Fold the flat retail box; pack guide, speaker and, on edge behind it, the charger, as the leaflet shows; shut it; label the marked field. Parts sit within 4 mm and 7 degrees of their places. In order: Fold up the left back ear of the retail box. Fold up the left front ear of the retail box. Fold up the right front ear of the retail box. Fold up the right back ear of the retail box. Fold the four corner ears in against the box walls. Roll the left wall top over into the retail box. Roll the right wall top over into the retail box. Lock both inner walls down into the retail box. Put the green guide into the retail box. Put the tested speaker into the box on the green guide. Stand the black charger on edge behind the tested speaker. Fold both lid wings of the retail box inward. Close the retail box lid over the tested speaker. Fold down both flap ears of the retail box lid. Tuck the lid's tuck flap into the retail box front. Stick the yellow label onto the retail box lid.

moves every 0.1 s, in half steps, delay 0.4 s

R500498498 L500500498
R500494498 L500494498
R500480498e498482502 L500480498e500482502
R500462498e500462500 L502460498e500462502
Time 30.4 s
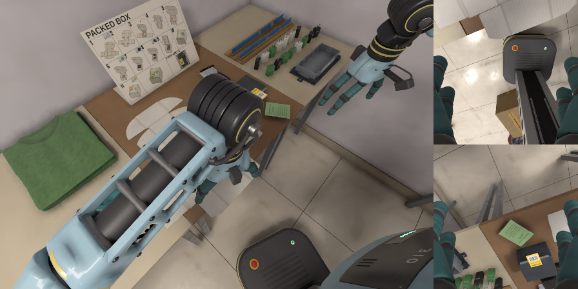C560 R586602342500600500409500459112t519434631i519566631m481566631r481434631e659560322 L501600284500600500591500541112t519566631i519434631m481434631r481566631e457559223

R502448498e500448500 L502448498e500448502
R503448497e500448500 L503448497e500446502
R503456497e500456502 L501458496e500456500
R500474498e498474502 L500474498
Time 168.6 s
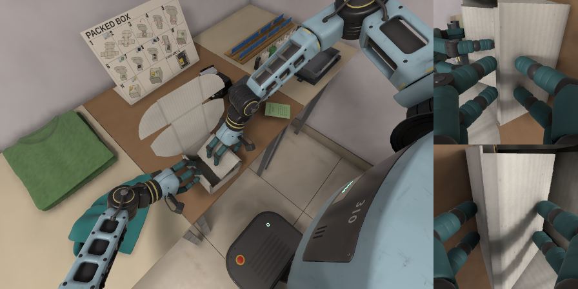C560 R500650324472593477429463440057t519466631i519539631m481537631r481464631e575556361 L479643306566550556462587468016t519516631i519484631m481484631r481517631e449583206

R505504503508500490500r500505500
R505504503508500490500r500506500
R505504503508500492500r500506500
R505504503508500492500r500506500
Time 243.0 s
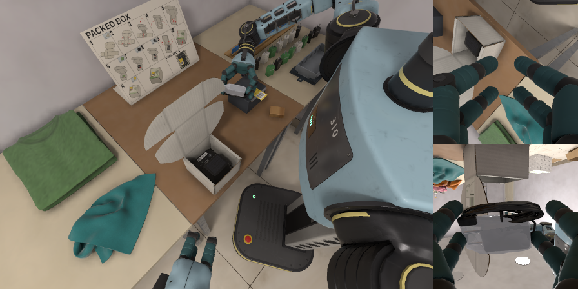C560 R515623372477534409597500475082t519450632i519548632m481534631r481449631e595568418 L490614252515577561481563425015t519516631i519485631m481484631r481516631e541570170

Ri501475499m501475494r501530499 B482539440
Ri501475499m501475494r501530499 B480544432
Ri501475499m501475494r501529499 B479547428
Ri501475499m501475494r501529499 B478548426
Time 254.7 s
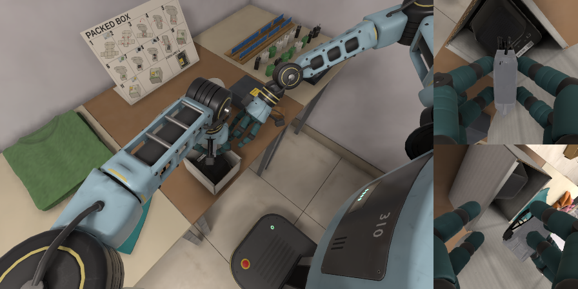C560 R511629329441569457495444417046t519468631i519531631m481531631r481469631e614560362 L493622317497599514400496506018t519517631i519483631m481483631r481517631e463556241

R488512491488526464500 L483502494500540520500
R488510491488528464500 L483502494500540520500
R490510492489526469500 L484502496500540520500
R494506492493518478500 L484500496501540523500
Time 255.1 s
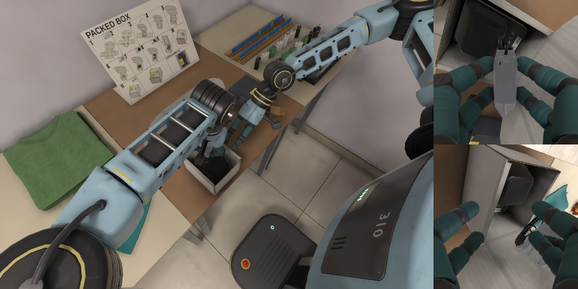C560 R509632328451578461467442426051t519466631i519534631m481534631r481467631e603556363 L490623317488598517407483533018t519517631i519483631m481483631r481517631e463555241

L486500497501538521500
L491500496501526515500
hold
L500498498500504502500
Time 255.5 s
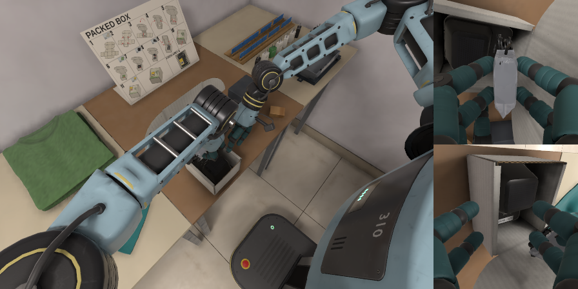C560 R507634327461584462444446437051t519466631i519534631m481534631r481467631e595553361 L486623317480596520421472555018t519517631i519483631m481483631r481517631e463554239

hold
hold
R501520496t500505500i500495500m500495500r500505500 L506510510499498504500
R501542494 L512522519498496508500i500525488m500525488r500474487
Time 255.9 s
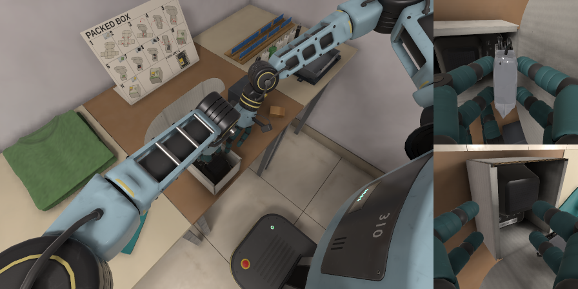C560 R507634326463585462441447439051t519466631i519534631m481534631r481467631e594552361 L485623317476594524433466566018t519517631i519483631m481483631r481517631e462553238

R501558494t500505500 L515532526498496510500
R501558494t500505500i500495500m500495500r500505500 L513536525500498510500
R501540494t500504500i500495500m500495500 L509538516501498506500
Rt500504500r500504500 L505538505e510512519
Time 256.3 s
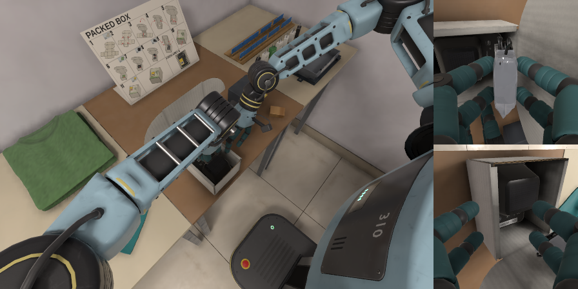C560 R507636326463585462441447439047t519468631i519532631m481532631r481469631e593554361 L485624318474594523433465566018t519517631i519483631m481483631r481517631e464554241

Rt500504500i500495500m500496500r500504500 L500538500e506514512
R501498496500500500500t500504500i500495500m500496500r500504500 L498540498
Rt500504500m500496500r500504500 L498540500
Rt500504500i500496500m500496500r500504500 L498540500
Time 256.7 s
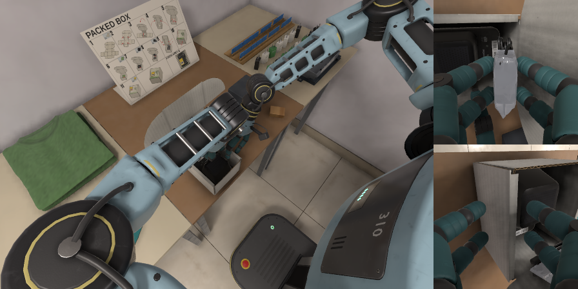C560 R507645326463585462441447439036t519474631i519527631m481527631r481474631e590557361 L487631322469593522433463565018t519517631i519483631m481483631r481517631e467556247

Rt500504500i500496500m500496500r500504500 L498532500500500500500
Rt500504500i500496500m500496500r500504500 L500526498498500498500
Rt500504500i500496500m500496500r500504500 L500518500
Rt500504500i500496500m500496500r500504500 L498514500498500498500
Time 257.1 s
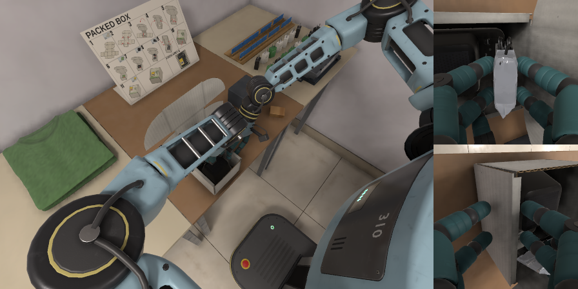C560 R507645326463585462441447439027t519479631i519522631m481522631r481478631e590558361 L486638323469593522433463565018t519517631i519483631m481483631r481517631e467560249

Rt500504500i500496500m500496500r500504500 L498510502495500495500
Rt500504500i500496500m500496500r500499500 L496508501492500490500
Rt500504500i500496500m500502500 L495506503488500489500
Rt500499500i500499500m500499500r500501500 L493504503490500490500
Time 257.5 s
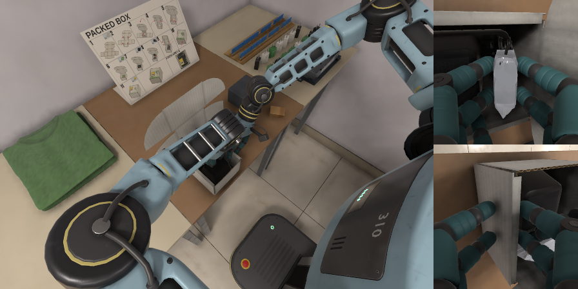C560 R507645326463585462441447439017t519484631i519517631m481518631r481483631e590558361 L486643323470593521433464565018t519517631i519483631m481483631r481517631e468562250

Rt500506497i500490496m500490496r500511496 L496502501494500492500
Rt500512494i500481491m500480492r500520492
Rt500516492i500476487m500476488r500524488
Rm500478489r500520490
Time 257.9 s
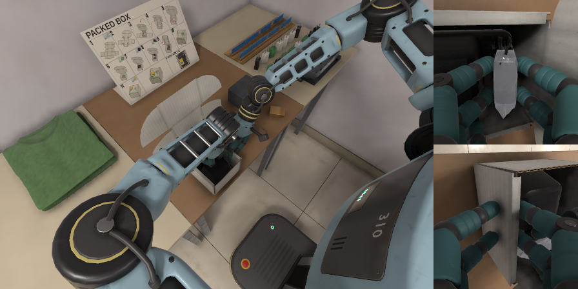C560 R507645326463585462441447439011t519487631i519514631m481516631r481483631e590558361 L486645323475596516431471567018t519517631i519483631m481483631r481517631e468564251

Rt500514494
Rr500518491 Lt500488496i500520491m500520491r500480491
L500500498500500502500t500496499i500507498m500507498r500493498
L500498498503500505500t500501500i500499500m500499500r500501500
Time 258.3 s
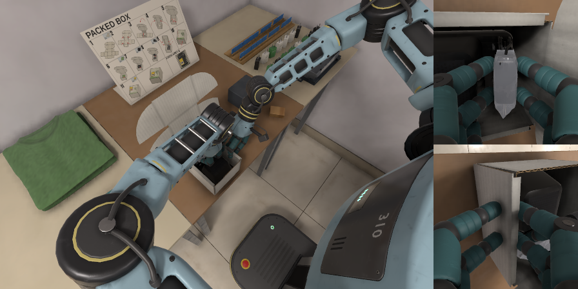C560 R507645325463585462441447439006t519489629i519512630m481512630r481490629e590557361 L485645324478596514431474567018t519517631i519483631m481483631r481517631e468564250

L503492497511500513500t500503500i500497500m500497500r500503500
L503486495520500521500
L506484493527500527500
L506486493530500531500
L506490493530500531500
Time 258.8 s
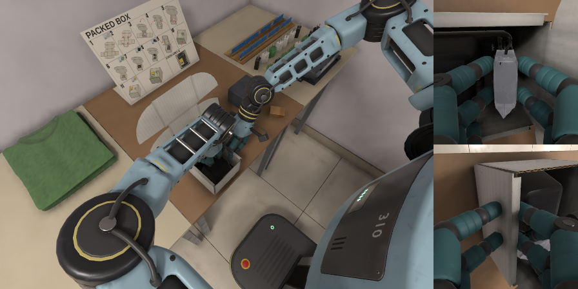C560 R507645326463585462441448439006t519489629i519512630m481512630r481490629e590557361 L485645324475595517431470567022t519519631i519480631m481481631r481519632e468564250

L505494495530500531500e513492515
L502496498523500524500r500501500
L500498502517500516500
L495498505t500501500
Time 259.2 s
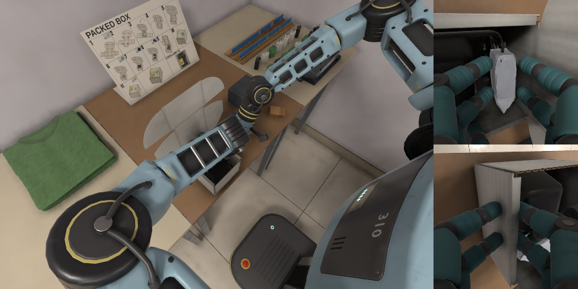C560 R507645326463585462441448439006t519489629i519512630m481512630r481490629e590557361 L485642323459585532439448559025t519520631i519479631m481479631r481520631e468561250

L493498505
L493498505
Li500499500
hold
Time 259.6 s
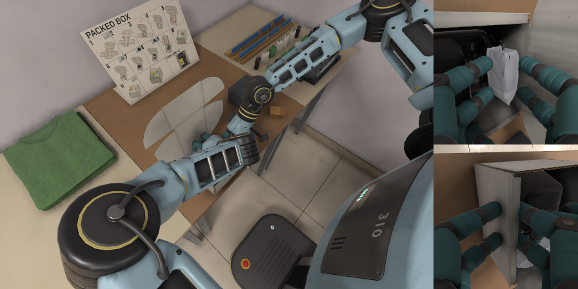C560 R507645326463585462441448439006t519489629i519512630m481512630r481490629e590557361 L485641324450576541445435553025t519520631i519479631m481479631r481521631e470560252

Lr500502500
hold
Rt500510496i500483492m500483492r500514494 L503496497t500504500i500496500m500496500r500506500
Rt500503499i500494498m500494498r500505498 L508482490r500507500
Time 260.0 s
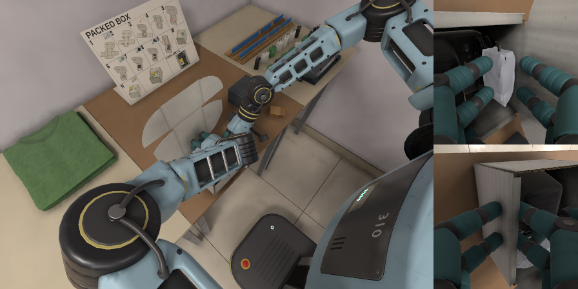C560 R507645326463585462441448439006t519489629i519512630m481512630r481490629e590557361 L484641325449575542446435553026t519521631i519479631m481479631r481520631e470560252

R502496498t500499500i500501500m500501500r500499500 L512466484r500508500
R502494498t500497500i500503500m500503500r500497500 L510458476501502494500m500498500
R504490501t500495500i500504500m500504500r500495500 L503460470501504486500r500501500
R510470508t500488501i500511500m500511500r500487501 L491470465501506478500r500498500
R519450517500498502500i500512500m500512500r500489502 L482482463502506474500
R525440526504490509500i500510500 L477490464502506472500
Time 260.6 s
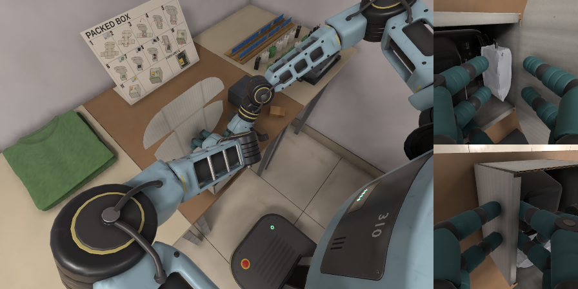C560 R507645326463585462441447439011t519487630i519514631m481515631r481488629e590557361 L486637323450576542445435553034t519525631i519475631m481476631r481527631e469558250

R526446530509478516500i500503500m500503500 L475492464503506470500e465494418
R522462530512470521500r500498500 L475492464503508470500
R519480527511466523500 L475492464503508470500
R515490524513466525500i500499500m500499500r500499500 L475494466503508470500
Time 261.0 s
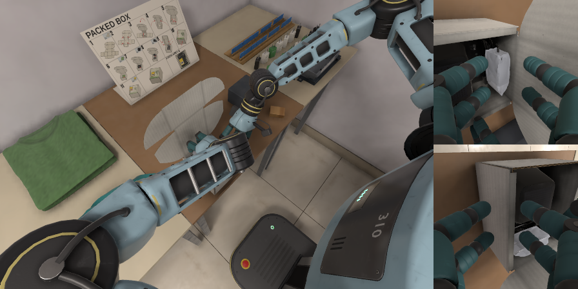C560 R509638328462584462443446438033t519476631i519526631m481526631r481477631e597555362 L483633317463582544438443554034t519525631i519475631m481475631r481526631e462555238

R513492523512466527500 L473494465503506470500
R513494523512466527500 L473494465503506470500
R515494524513466525500 L473492465503506470500
R513494523513466525500 L473492465503508470500
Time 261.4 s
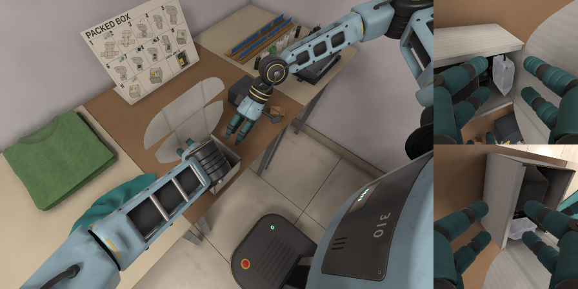C560 R512633333459582460461445426034t519476631i519526631m481526631r481475631e604557363 L480632311479586547432452556034t519525631i519475631m481475631r481525631e457555226

R513492523513466525500 L473494467503508468500
R513492523514466528500 L473494467503508468500
R513492523514466528500 L471494467503506470500
R515494524512466527500 L470494469503506470500
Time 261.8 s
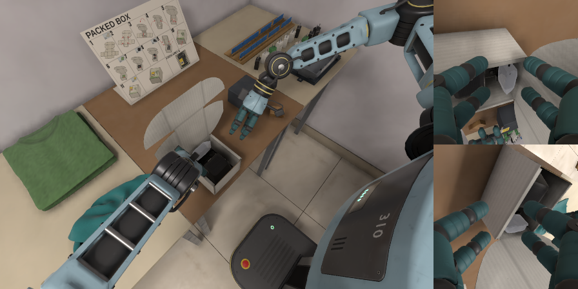C560 R515632338454578457487447416034t519476631i519525631m481525631r481475631e611561363 L475631306497587549427465558034t519525631i519475631m481475631r481525631e455557212

R515494524513466525500 L470496469503508470500
R513494523513466525500 L470494469505508470500
R513494523512466527500 L470494469505508470500
R513494523512464527500 L472494469505506470500
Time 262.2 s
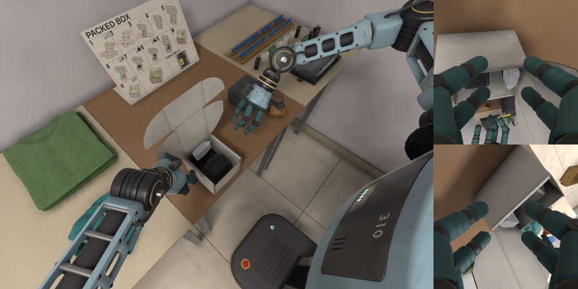C560 R517630343451573453517455412034t519475631i519525631m481525631r481475631e617566362 L470630299518585550423480561034t519525631i519475631m481475631r481525631e455561198

R513492523514466528500 L472496469505508470500
R513492525515466526500 L472496469505508470500
R513492523513466525500 L470496469505508470500
R513492523513466525500 L470496469503506470500
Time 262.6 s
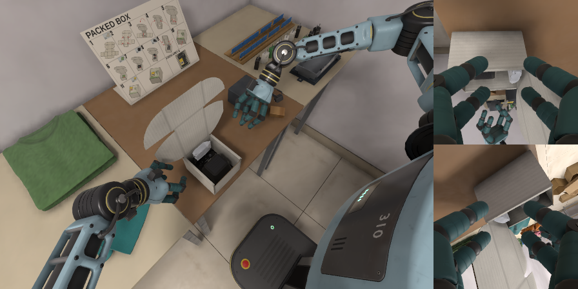C560 R519630346450570448538465415033t519475631i519525631m481525631r481475631e619568362 L465629295533580551424491564034t519525631i519475631m481475631r481525631e456565194

R512492521513468525500 L472496471503506470500
R509496514508478518500 L482496480502504480500
R505498507504488509500 L492498490502502490500
hold
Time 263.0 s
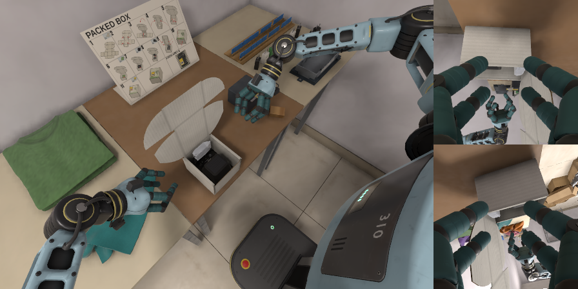C560 R521628351451566443561479423033t519475631i519525631m481525631r481475631e619570362 L460628289549571551426503567034t519525631i519475631m481475631r481525631e456569191

hold
R502498498
hold
hold
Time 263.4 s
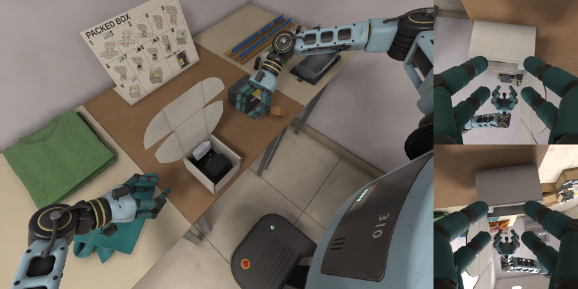C560 R522628354452564440572489431033t519475631i519525631m481525631r481475631e619571362 L457628286558564550428511569034t519525631i519475631m481475631r481525631e456571191

hold
R502498498 L504498501
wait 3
Lt500510500i500508500m500508500r500509500
R502500498 Lt500526500i500513497m500513497r500515501
Lt500523501i500514496m500514496r500515501
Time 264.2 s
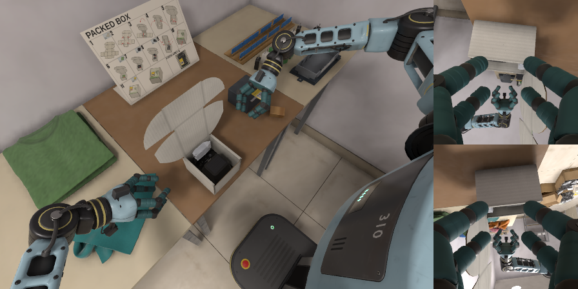C560 R523627354452564440572489431033t519475631i519525631m481525631r481475631e619571362 L458628287558564550428511569034t519525631i519475631m481475631r481525631e456571192

Lt500521499i500514495m500514495r500515500
Lt500515499i500513495m500513495r500515499
Lt500514498i500513494m500513494r500513499
Lt500511498i500512493m500512493r500510499
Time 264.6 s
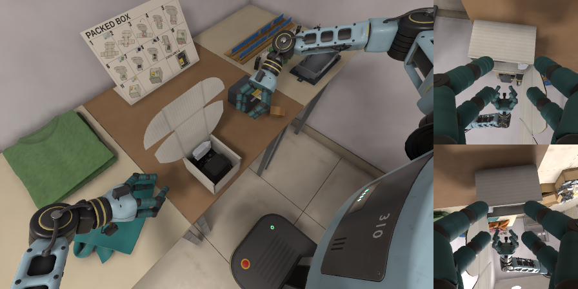C560 R523628354452564440572489431033t519475631i519525631m481525631r481475631e619571362 L458628287558564550428511569043t519542632i519483630m481483630r481535631e456571192

Lt500511498i500512493m500512493r500507500
Lt500509498i500511492m500511492r500506500
Lt500509497i500510492m500510492r500505500
Lt500505498i500507493m500507493r500505500
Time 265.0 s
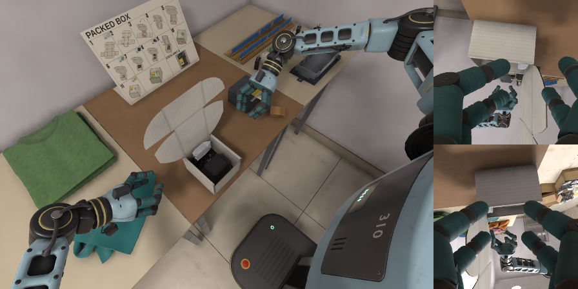C560 R523628354452564440572489431033t519475631i519525631m481525631r481475631e619571362 L458628287558564550428511569047t519563630i519500623m481500623r481552631e456571192

Li500505494m500505494r500505500
Li500503495m500503495r500505500
Li500503495m500502495r500501501
Li500502495m500502495r500506498
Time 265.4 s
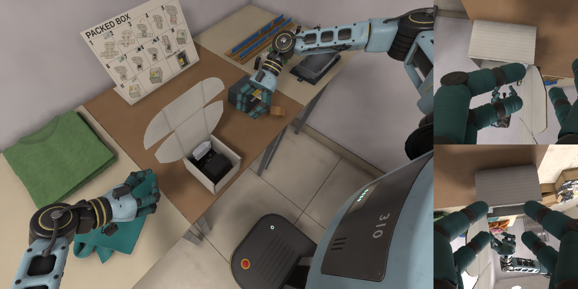C560 R523628354452564440572489431033t519475631i519525631m481525631r481475631e619571362 L458628287558564550428511569047t519575627i519512614m481512614r481559631e456571192

Lr500507498
Lr500507498
Lr500506498
Lr500505498
Lr500505498
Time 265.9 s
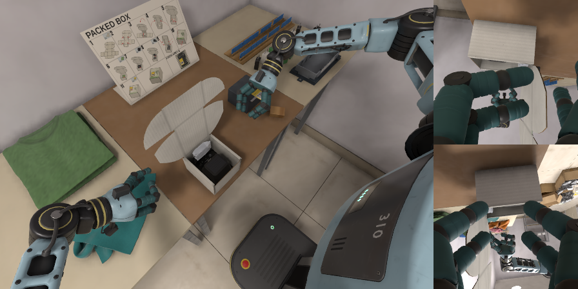C560 R523628354452564440572489431033t519475631i519525631m481525631r481475631e619571362 L458628287558564550428511569044t519575627i519515607m481515607r481564630e456571192

Lr500504498
Lr500503499
hold
hold
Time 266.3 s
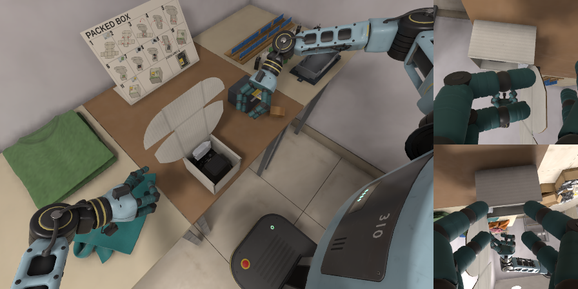C560 R523628354452564440572489431033t519475631i519525631m481525631r481475631e619571362 L458628287558564550428511569043t519575627i519516606m481516606r481571628e456571192

Rt500480500i500494502m500494502r500486501
Rt500474501i500486496m500486496r500485501
Rt500475500i500486496m500486496r500485501
Rt500482499i500486495m500486495r500485499
Rt500486499i500487495m500487495r500485499
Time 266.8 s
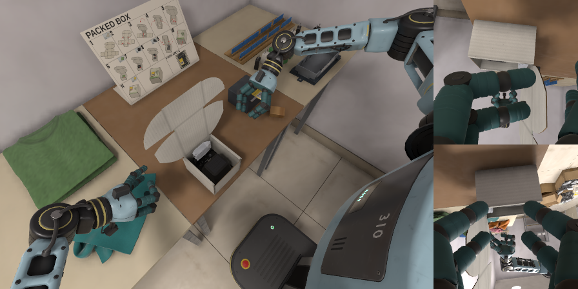C560 R523628354452564440572489431037t519471631i519524631m481524631r481473631e619571362 L458628287558564550428511569043t519575627i519516606m481516606r481576627e456571192

Rt500488499i500487494m500487494r500487499
Rt500489498i500487493m500488493r500490499
Rt500489497i500488492m500488492r500492499
Rt500490496i500489492m500489492r500493499
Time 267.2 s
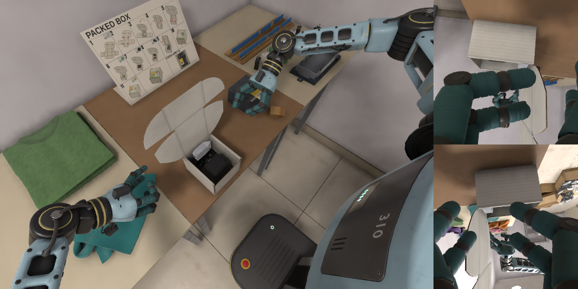C560 R523628354452564440572489431049t519442631i519508627m481508627r481454632e619571362 L458628287558564550428511569043t519575627i519516606m481516606r481576627e456571192

Ri500490492m500489492
Rt500496499i500493493m500492493r500495500
Ri500495494m500495494r500496500
Ri500497495m500497495r500496500
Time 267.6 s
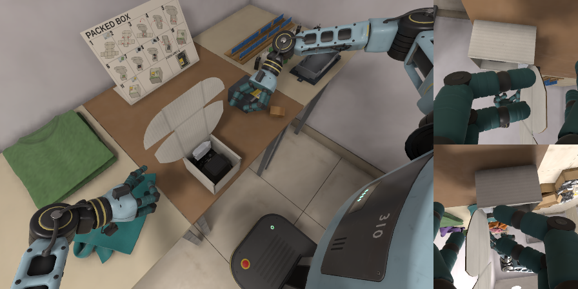C560 R523628354452564440572489431049t519430629i519495620m481495619r481444631e619571362 L458628287558564550428511569043t519575627i519516606m481516606r481576627e456571192

Ri500497495m500498495r500499501
Ri500498495m500498495r500495499
Rr500494499
Rr500493498
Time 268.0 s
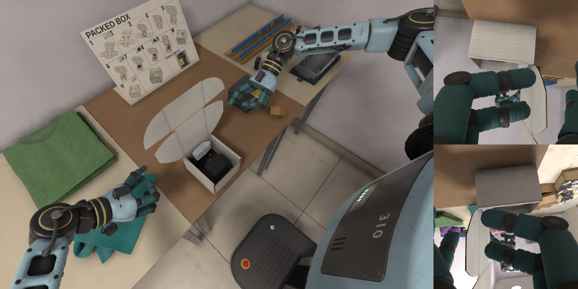C560 R523628354452564440572489431045t519424627i519486610m481485609r481437631e619571362 L458628287558564550428511569043t519575627i519516606m481516606r481576627e456571192

Rr500494498
Rr500494498
Rr500495498
hold
Rr500498499
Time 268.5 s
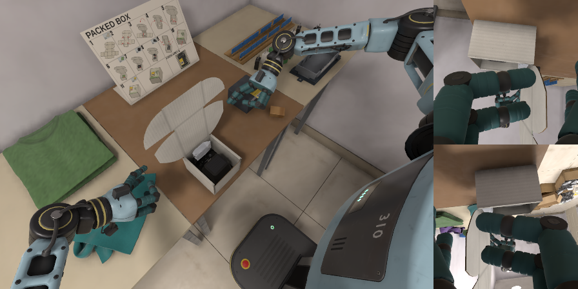C560 R523628354452564440572489431043t519424627i519484606m481484606r481430629e619571362 L458628287558564550428511569043t519575627i519516606m481516606r481576627e456571192

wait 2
R472504522502500500500 L477504528502502500500
R443508545502498502500e424504512 L452510557502504502500e485506583
R418512562503498503500 L434514582503504503500e484512617
R411514560503498503500 L437516588
